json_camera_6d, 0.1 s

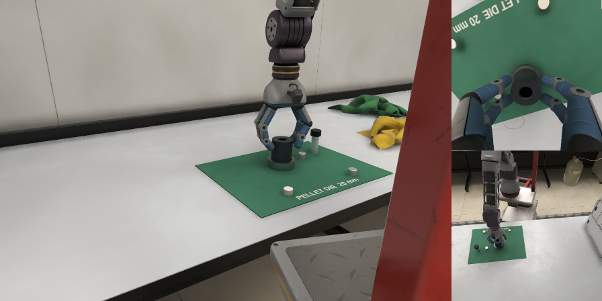R 134 -22 750, 1 94 34, -99 7 -16, 48, tips 19 -32 146, 18 32 146, -18 32 146, -18 -32 146. Base. Camera 298, 0 -94 -34
{"arm": {"position": [0.134, -0.022, 0.750], "rotation": [0.172, 0.337, -0.926, -0.985, 0.065, -0.159], "gripper": 0.048, "thumb": [0.019, -0.032, 0.146], "index": [0.018, 0.032, 0.146], "middle": [-0.018, 0.032, 0.146], "ring": [-0.018, -0.032, 0.146]}, "base": [0.000, 0.000, 0.000]}

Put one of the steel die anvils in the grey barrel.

{"arm": {"position": [0.134, -0.024, 0.750], "rotation": [0.172, 0.337, -0.926, -0.985, 0.065, -0.159], "gripper": 0.051, "thumb": [0.018, -0.033, 0.147], "index": [0.018, 0.034, 0.146], "middle": [-0.018, 0.033, 0.146], "ring": [-0.018, -0.034, 0.146]}, "base": [0.000, 0.000, 0.000]}
